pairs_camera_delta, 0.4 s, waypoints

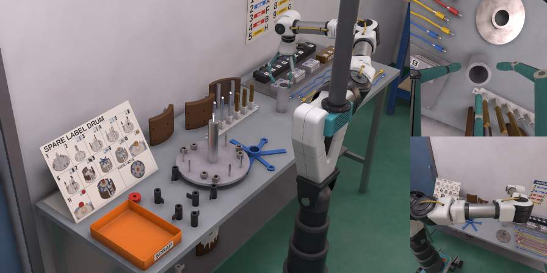R 353 -246 2711, -1 83 55, -64 42 -64, 77, tips 0 -44 200, 39 23 199, -39 22 199. Base. Camera 1463, 1 -83 -56

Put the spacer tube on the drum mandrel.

position x=+0 y=+33 z=+22 rotation rx=+0.0 ry=+0.2 rz=+0.1 grip=-15 thumb thumb_x=+0 thumb_y=+9 thumb_z=+0 index index_x=-7 index_y=-4 index_z=+0 middle middle_x=+7 middle_y=-4 middle_z=+0 | base forward=+0 left=+0 turn_left=+0.0
